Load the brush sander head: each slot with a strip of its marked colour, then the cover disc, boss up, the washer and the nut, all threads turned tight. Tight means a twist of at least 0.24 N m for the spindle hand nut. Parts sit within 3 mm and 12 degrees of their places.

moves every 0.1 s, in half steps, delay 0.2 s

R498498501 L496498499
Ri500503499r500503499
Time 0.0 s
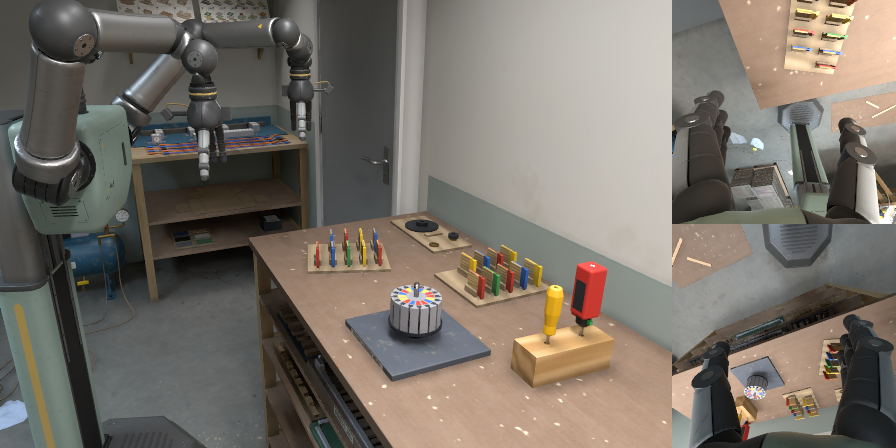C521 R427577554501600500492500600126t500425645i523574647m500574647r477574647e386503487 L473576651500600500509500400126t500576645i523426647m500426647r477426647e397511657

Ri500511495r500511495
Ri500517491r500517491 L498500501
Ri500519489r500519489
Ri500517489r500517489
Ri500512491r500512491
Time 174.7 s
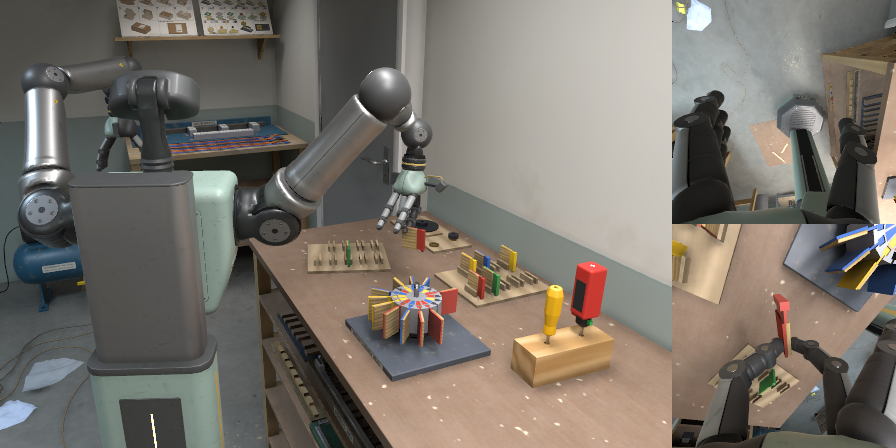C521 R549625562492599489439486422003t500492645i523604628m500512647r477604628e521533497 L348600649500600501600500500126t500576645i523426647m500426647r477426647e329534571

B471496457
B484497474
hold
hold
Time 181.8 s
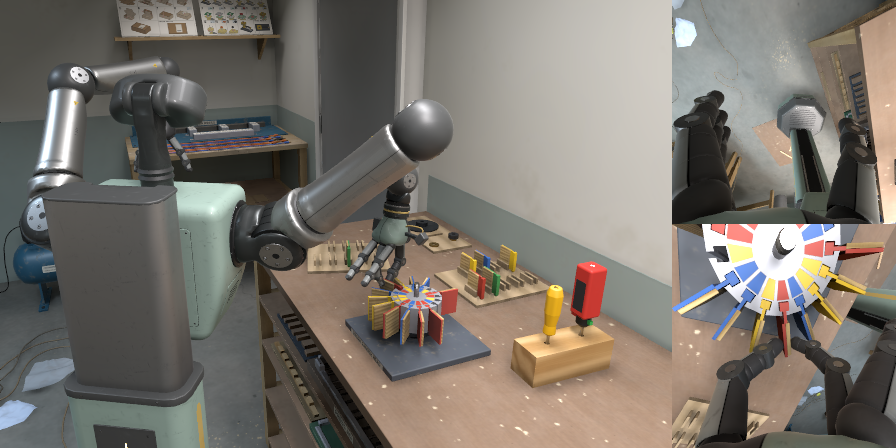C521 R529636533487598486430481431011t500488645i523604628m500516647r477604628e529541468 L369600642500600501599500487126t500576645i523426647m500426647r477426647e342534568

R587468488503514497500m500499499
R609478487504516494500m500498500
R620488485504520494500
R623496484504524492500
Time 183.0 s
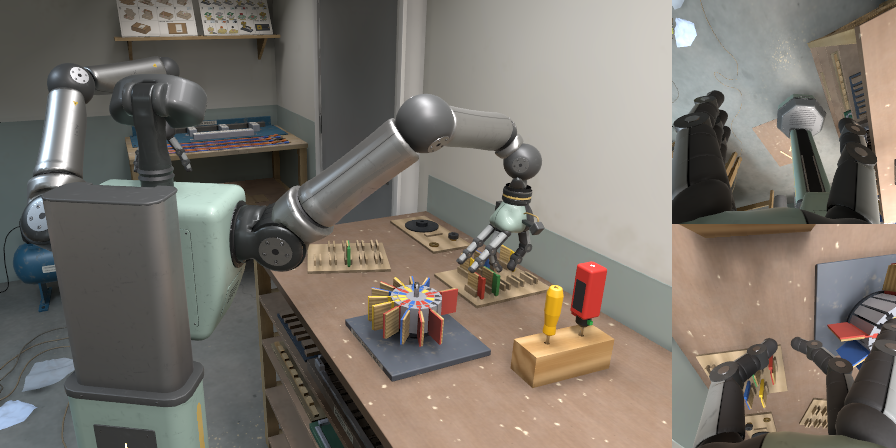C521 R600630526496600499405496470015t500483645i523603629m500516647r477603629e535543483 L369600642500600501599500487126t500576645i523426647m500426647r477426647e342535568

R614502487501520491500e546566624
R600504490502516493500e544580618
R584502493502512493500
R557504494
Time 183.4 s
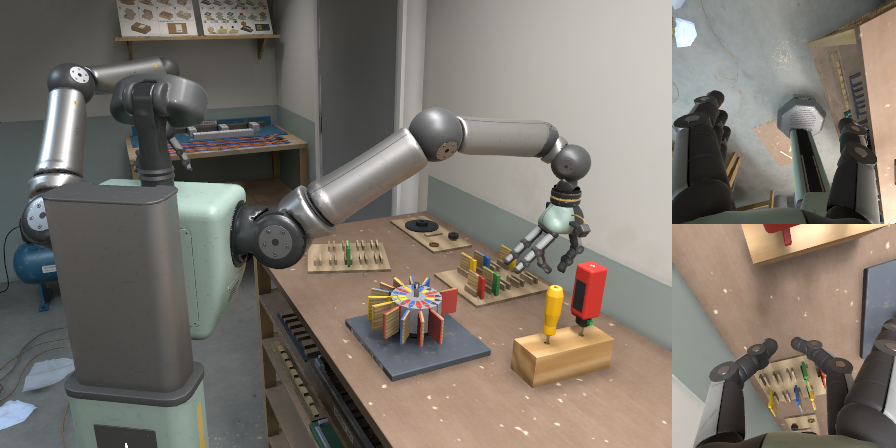C521 R626630523501600500401501484015t500483645i523603629m500516647r477603629e542552502 L370600643500600501599500487126t500576645i523426647m500426647r477426647e342534568

R530504494501504497500
R506502494
hold
hold
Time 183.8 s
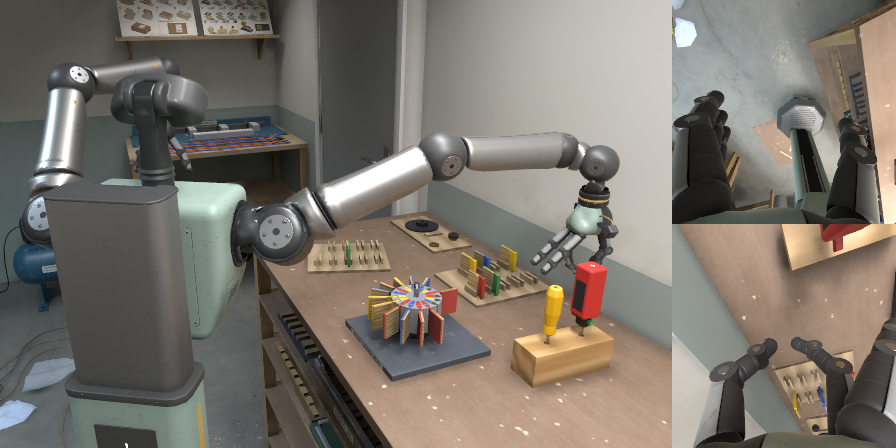C521 R636630522502600500401502488015t500483645i523603629m500516647r477603629e547563509 L370600642500600501599500487126t500576645i523426647m500426647r477426647e341534568

hold
B501500501
B506501510
B517502527
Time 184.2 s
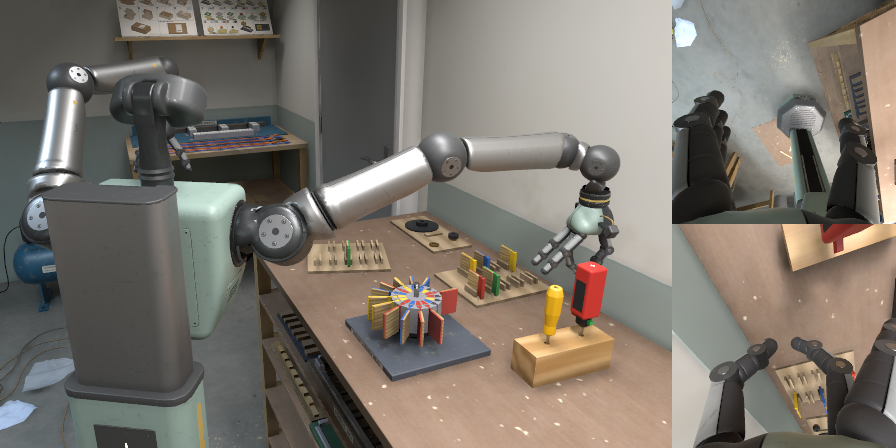C521 R636630522503600500401503488015t500483645i523603629m500516647r477603629e547563509 L369600642500600501599500487126t500576645i523426647m500426647r477426647e341534568

B529504544
B537506555
B540508561
B539508560
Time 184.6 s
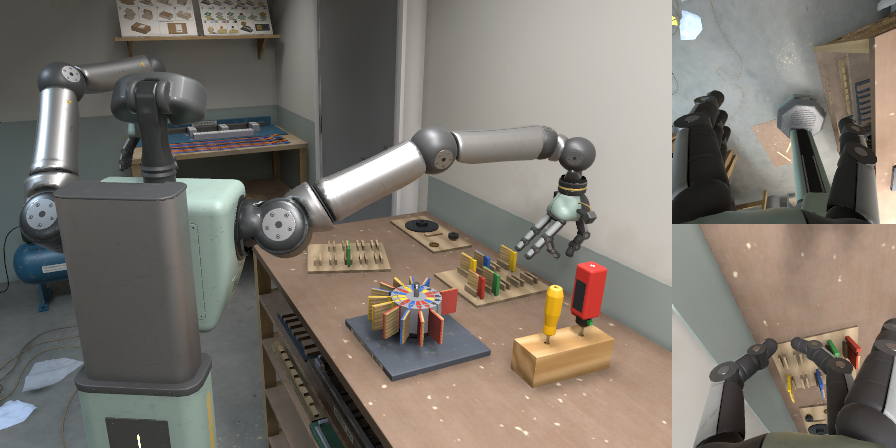C521 R630630559502600501403503477015t500483645i523603629m500516647r477603629e542562537 L351600648500600501600500499126t500576645i523426647m500426647r477426647e332535571

B533506551
R491500486 B522504535
B509502517
hold
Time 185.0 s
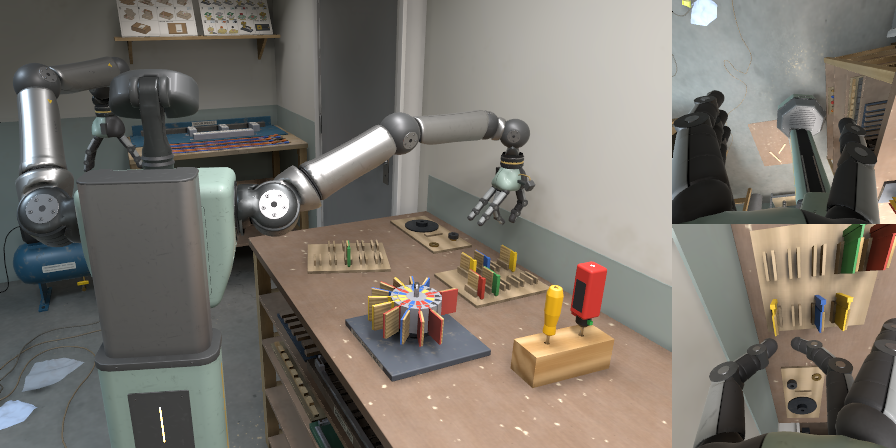C521 R613630609503600501408503462015t500483645i523603629m500516647r477603629e532563571 L323600652500600501599500515126t500576645i523426647m500426647r477426647e318534572

hold
hold
R491496503
R488494502
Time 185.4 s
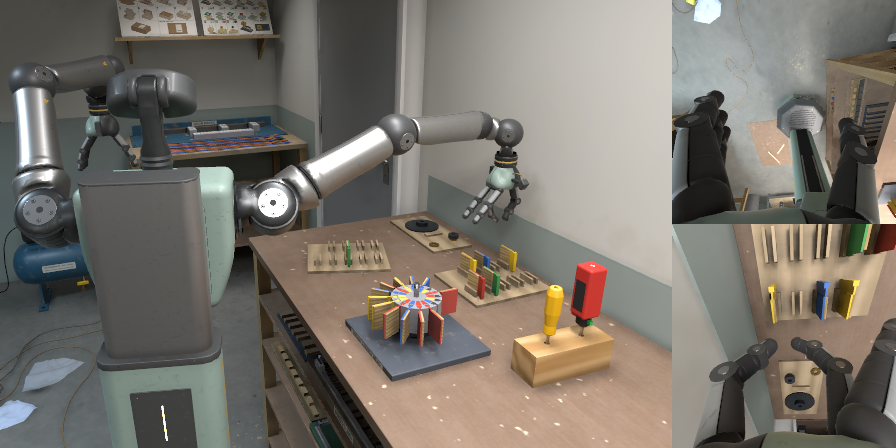C521 R614631607502600501408503462015t500483645i523603629m500516647r477603629e532564572 L326599650499600501599500515126t500576645i523426647m500426647r477426647e319535573

hold
hold
hold
hold
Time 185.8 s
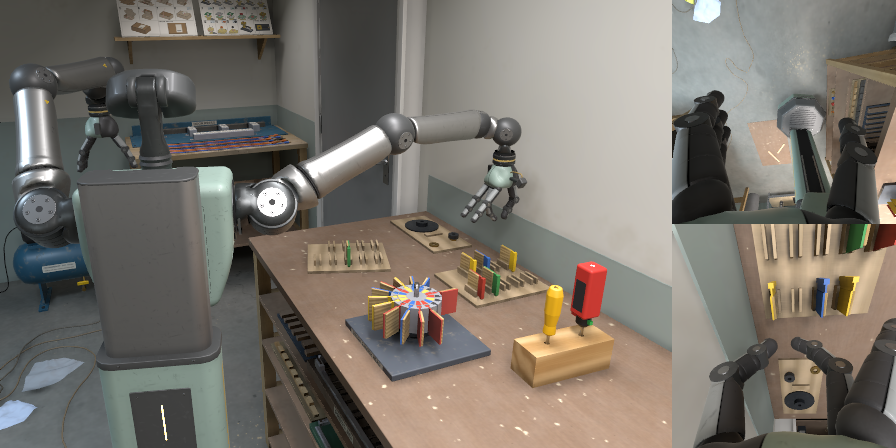C521 R614630608503600501408503462015t500483645i523603629m500516647r477603629e531564573 L324600651500600501599500515126t500576645i523426647m500426647r477426647e319535573

R494510496
R497524497
R505544496
R509558497 L500502494
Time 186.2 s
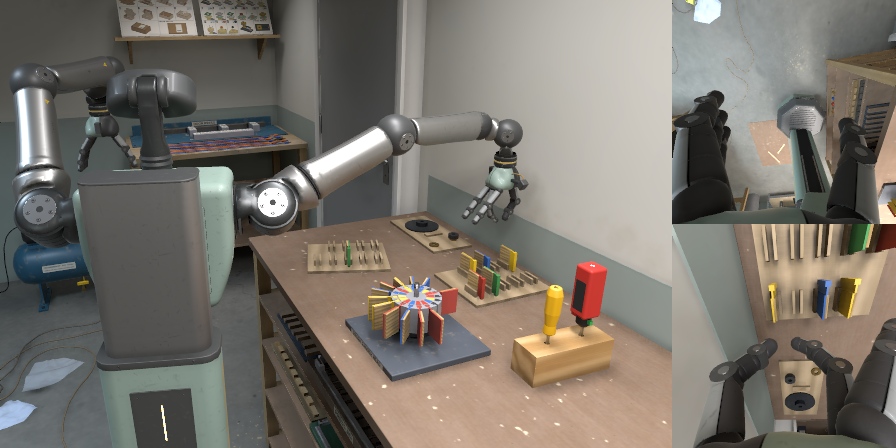C521 R615634608503600501408503461015t500483645i523603629m500516647r477603629e532565572 L324600651500600501599500515126t500576645i523426647m500426647r477426647e319535573

R506552494
R500532494
R494512496501500497500
hold
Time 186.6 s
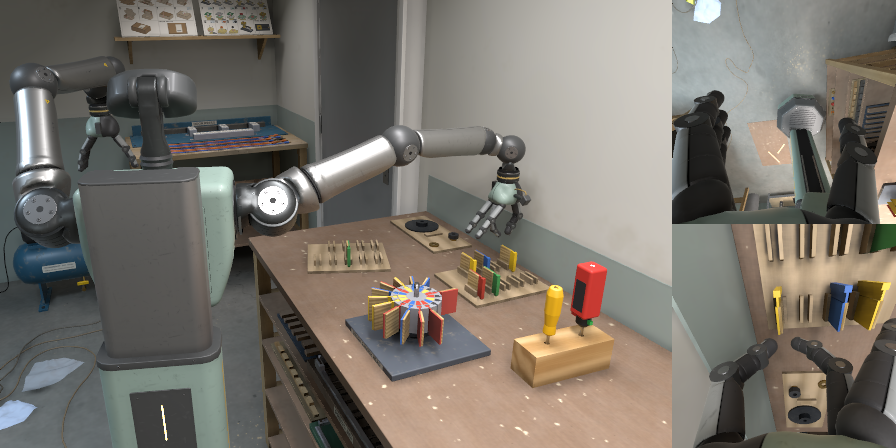C521 R618643608503600501408503462015t500483645i523603629m500516647r477603629e535572573 L325600651500600501599500515126t500576645i523426647m500426647r477426647e319535573

hold
hold
hold
hold
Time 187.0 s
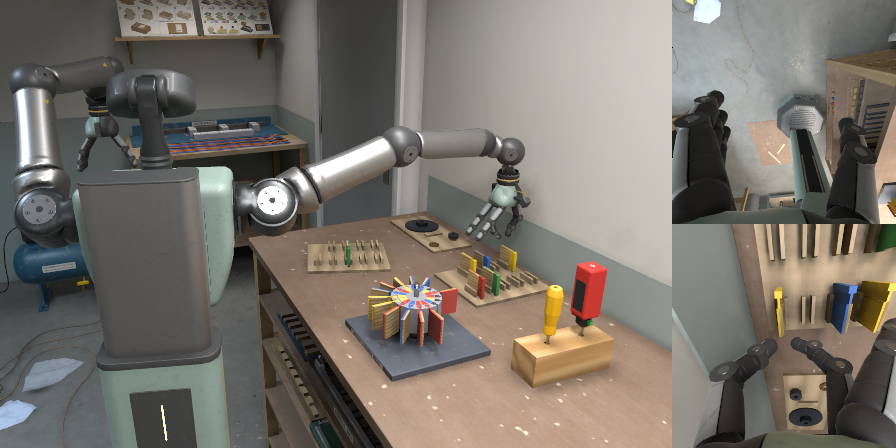C521 R618643608503600501408503462015t500483645i523603629m500516647r477603629e535572573 L325600651500600501599500515126t500576645i523426647m500426647r477426647e319535573

R494508494
R496520493
R499536492500502500500
R499544492
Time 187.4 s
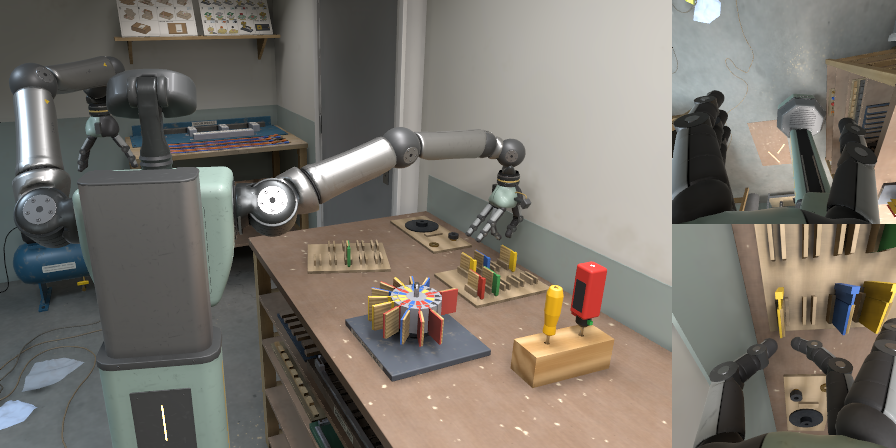C521 R618647608503600501408503462015t500483645i523603629m500516647r477603629e535573573 L325600651500600501599500515126t500576645i523426647m500426647r477426647e319535573

R497538491
R492524494502500499500
R490510495
R487502494
